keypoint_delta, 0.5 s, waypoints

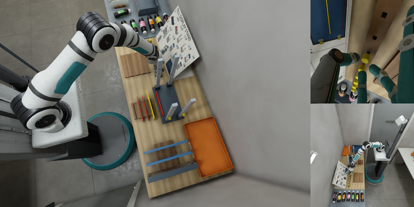R 43 955 643, 17 91 39, -92 0 39, 27, tips 0 -22 147, 106 -34 136, 13 18 147, -12 17 147, -113 -37 129. Base. Camera 1026, 3 95 31, 100 -3 0

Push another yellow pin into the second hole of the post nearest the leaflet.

R499522501489500503511500494t500506500i507498494m496494500r503496500l500500500 B500500500
